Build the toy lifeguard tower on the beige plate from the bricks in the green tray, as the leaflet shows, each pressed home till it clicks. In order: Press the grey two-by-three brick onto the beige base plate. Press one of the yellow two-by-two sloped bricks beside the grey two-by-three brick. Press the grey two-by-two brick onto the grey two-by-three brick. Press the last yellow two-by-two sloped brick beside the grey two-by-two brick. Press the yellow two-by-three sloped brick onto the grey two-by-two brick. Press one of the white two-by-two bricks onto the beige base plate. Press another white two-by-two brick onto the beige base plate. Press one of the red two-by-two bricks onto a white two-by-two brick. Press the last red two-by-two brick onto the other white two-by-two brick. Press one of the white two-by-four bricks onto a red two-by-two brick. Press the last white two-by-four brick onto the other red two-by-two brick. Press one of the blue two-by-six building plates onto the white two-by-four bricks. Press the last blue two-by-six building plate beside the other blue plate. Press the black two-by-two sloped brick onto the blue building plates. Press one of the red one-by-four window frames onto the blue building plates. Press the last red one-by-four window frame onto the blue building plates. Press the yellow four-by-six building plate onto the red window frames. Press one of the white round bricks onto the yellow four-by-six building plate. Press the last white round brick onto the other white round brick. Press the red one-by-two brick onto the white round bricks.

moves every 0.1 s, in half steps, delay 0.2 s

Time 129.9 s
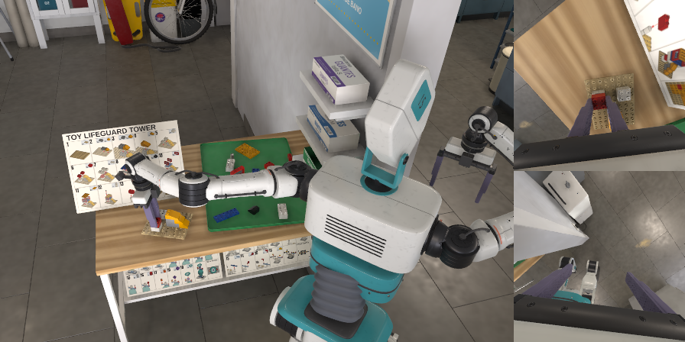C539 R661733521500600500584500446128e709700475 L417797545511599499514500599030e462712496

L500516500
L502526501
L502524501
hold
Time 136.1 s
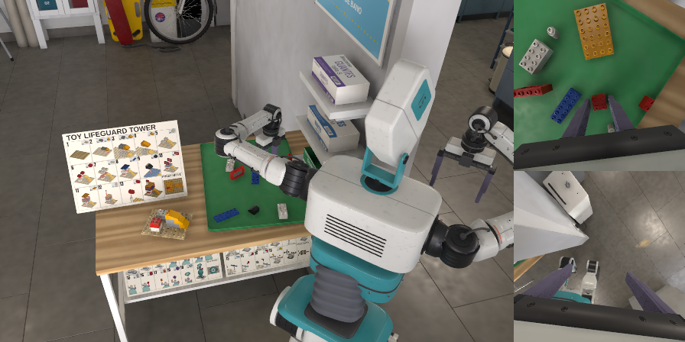C539 R661733521500600500584500446128e709700475 L521803636500600500571500570043e481726574

L500500500500500500460
hold
hold
L500500500500500500490
L500500500500500500490
L500500500500500500490
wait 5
L498490499
L497478498
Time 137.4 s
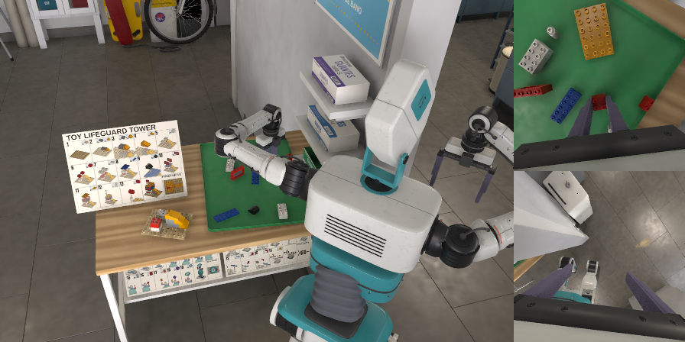C539 R661733521500600500584500446128e709700475 L521803636500600500571500570030e481727574

L486458489500496500500
L469440477500494500500
L445432460500490500500
L424434444499486502500
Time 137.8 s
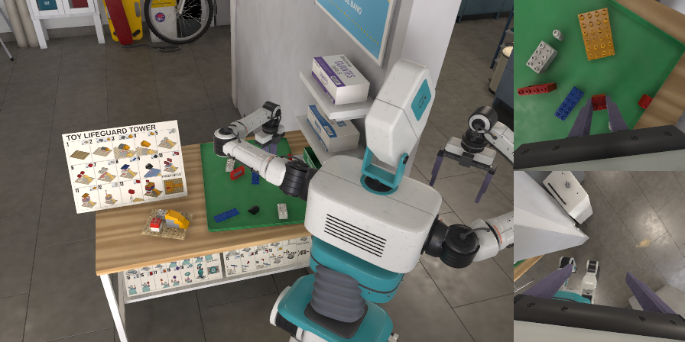C539 R661733521500600500584500446128e709700475 L519797635500600500570500571030e478723570

L413452436498484499500e445458420
L409472431498484499500
L408488430498484499500
L405498430497482500500
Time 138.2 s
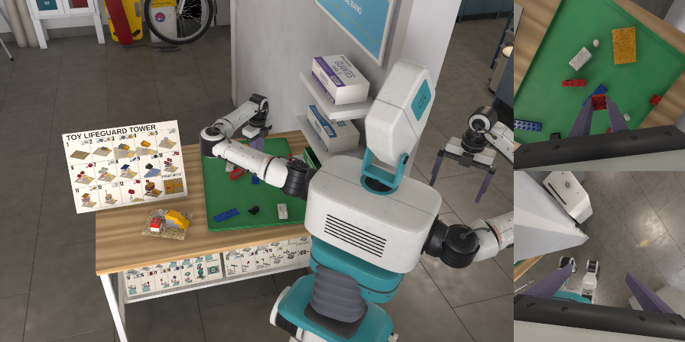C539 R661733521500600500584500446128e709700475 L502784623500600501562499578030e466714552

L407500431497482500500
L407500431499484502500e483476415
L407500431500484500500e489480417
L407500431500482500500e494484421
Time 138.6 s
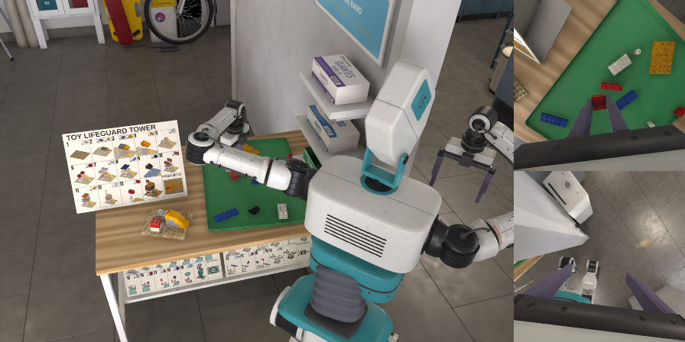C539 R661733521500600500584500446128e709700475 L481783607500600500551500586030e461706533

L407500431499482502500e499486424
L407500431499484502500e501492434
L407500431498484499500e504494441
L407500431500482500500e506496445
